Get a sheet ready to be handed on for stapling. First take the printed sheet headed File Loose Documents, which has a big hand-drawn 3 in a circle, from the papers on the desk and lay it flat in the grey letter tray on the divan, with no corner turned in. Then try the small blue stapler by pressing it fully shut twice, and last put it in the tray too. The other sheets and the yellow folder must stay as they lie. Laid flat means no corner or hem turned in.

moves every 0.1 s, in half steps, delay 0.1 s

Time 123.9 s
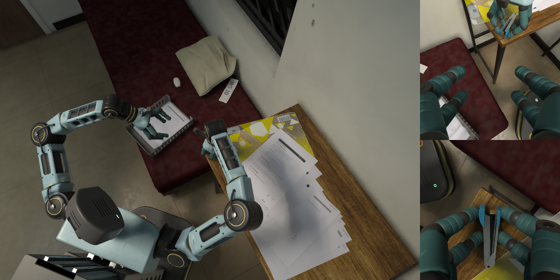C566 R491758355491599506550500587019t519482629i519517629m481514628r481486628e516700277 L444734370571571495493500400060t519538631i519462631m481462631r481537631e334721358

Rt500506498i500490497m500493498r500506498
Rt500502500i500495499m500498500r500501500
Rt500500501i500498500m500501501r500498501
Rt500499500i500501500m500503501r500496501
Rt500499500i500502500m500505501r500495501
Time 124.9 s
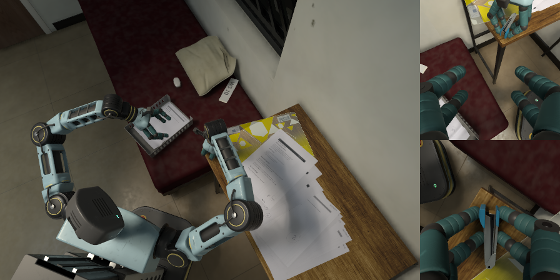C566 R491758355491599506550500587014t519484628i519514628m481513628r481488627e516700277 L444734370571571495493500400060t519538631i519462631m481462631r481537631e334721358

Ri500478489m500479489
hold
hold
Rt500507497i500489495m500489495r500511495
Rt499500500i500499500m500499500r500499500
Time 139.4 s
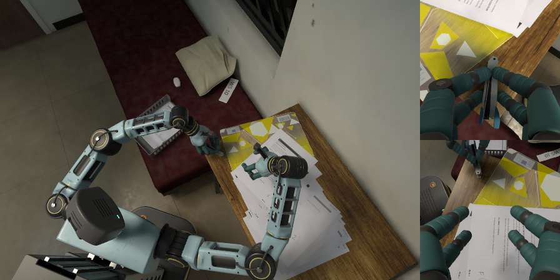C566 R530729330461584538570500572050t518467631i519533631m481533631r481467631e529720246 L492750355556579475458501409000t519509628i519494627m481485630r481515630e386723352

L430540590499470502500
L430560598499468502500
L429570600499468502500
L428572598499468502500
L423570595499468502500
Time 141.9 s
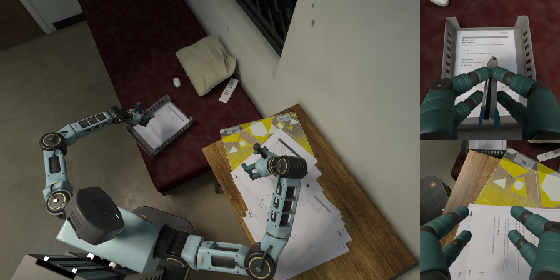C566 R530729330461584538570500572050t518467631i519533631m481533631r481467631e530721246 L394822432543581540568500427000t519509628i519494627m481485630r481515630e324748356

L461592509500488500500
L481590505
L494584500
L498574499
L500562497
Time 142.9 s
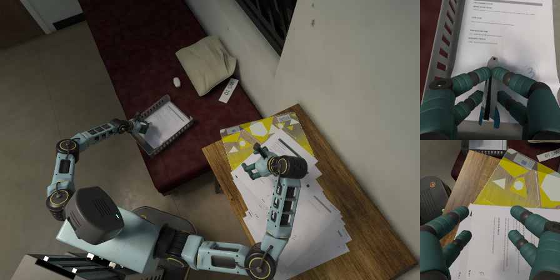C566 R530729330461584538570500572050t518467631i519533631m481533631r481467631e530720246 L387849434540581542573499432000t519509628i519494627m481485630r481515630e331762356

hold
hold
hold
L500496500
hold
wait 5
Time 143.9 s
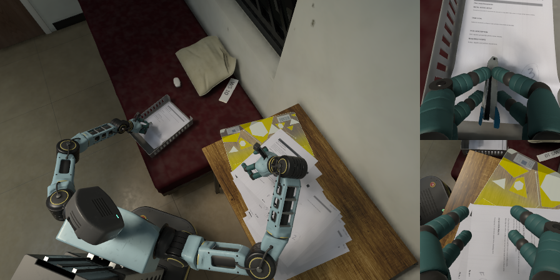C566 R530729330461584538570500572050t518467631i519533631m481533631r481467631e530720246 L388849434540581543573500432000t519509628i519494627m481485630r481515630e332762356

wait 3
L501510498
L503522497
L503536497503500500500
L501540498503498500500
L500538497
L500528497
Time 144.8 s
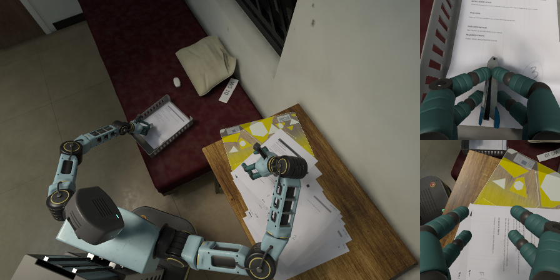C566 R530729330461584538570500572050t518467631i519533631m481533631r481467631e530720246 L388855434540581543573500432000t519509628i519494627m481485630r481515630e335767355

L500520497
L500514500
hold
hold
hold
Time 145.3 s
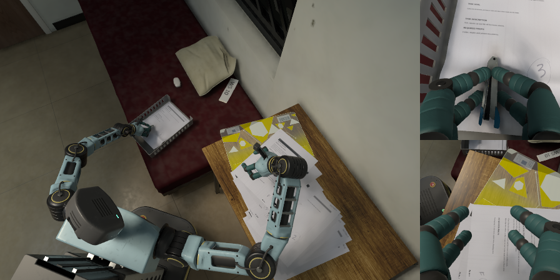C566 R530729330461584538570500572050t518467631i519533631m481533631r481467631e530720246 L388859434540581543574500432000t519509628i519494627m481485630r481515630e337770354

hold
hold
Lt500505501i500494501m500504498r500496498
Lt500515503i500484504m500493501r500507501
Lt500520503i500477504m500485501r500515501
Lt500517502i500480503m500485501r500515501
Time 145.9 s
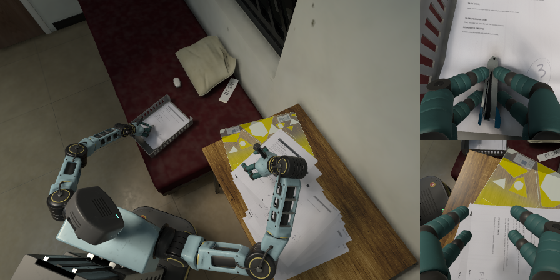C566 R530729330461584538570500572050t518467631i519533631m481533631r481467631e530720246 L388859434540581544574500432016t519518630i519485629m481481631r481520630e337770354

Lm500488500
Lm500495500r500505500
Lr500501500
hold
hold
L497474497
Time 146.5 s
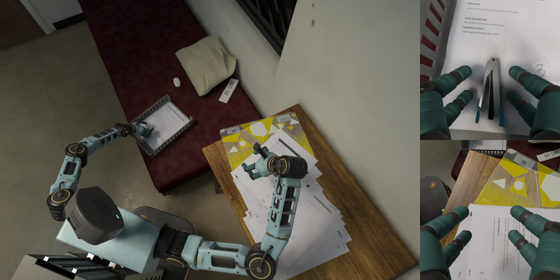C566 R530729330461584538570500572050t518467631i519533631m481533631r481467631e530720246 L388859434540581544574500432046t519531631i519469631m481469631r481531631e337770354

L494450492
L489420485
L484402476
L480388468
L477382459
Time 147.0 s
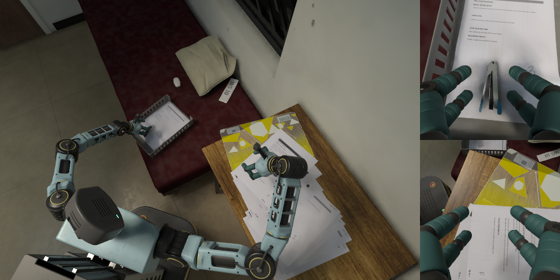C566 R530729330461584538570500572050t518467631i519533631m481533631r481467631e530720246 L386845432540580544574501433046t519531631i519469631m481469631r481531631e326756356

L476382454
L475384453e423436461
L476392457
L478404461
L483420467
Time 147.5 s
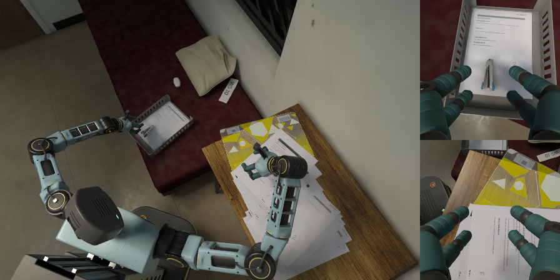C566 R530729330461584538570500572050t518467631i519533631m481533631r481467631e530720246 L381821423539580544574501433046t519531631i519469631m481469631r481531631e310743348

L488438474
L493460484
hold
hold
L498498499
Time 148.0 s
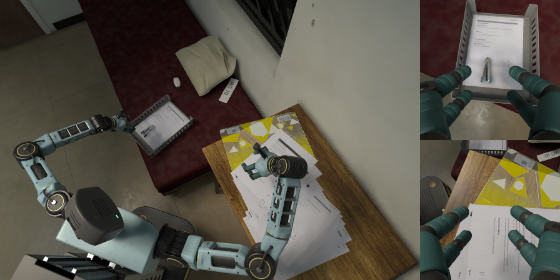C566 R530729330461584538570500572050t518467631i519533631m481533631r481467631e530720246 L379811419540581544574500432046t519531631i519469631m481469631r481531631e305741344

hold
hold
hold
hold
hold
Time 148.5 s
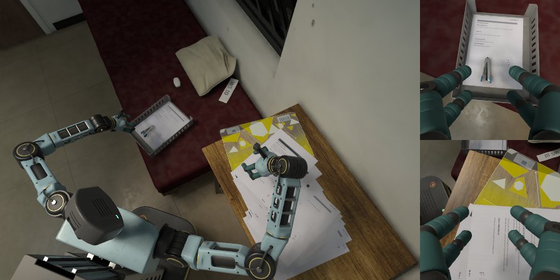C566 R530729330461584538570500572050t518467631i519533631m481533631r481467631e530720246 L379811419540581544574500432046t519531631i519469631m481469631r481531631e305741344

hold
hold
hold
hold
hold
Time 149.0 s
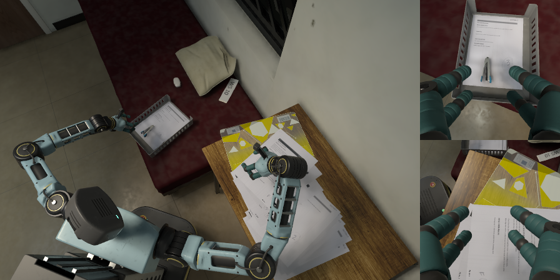C566 R530729330461584538570500572050t518467631i519533631m481533631r481467631e530720246 L379811419540581544574500432046t519531631i519469631m481469631r481531631e305741344

done
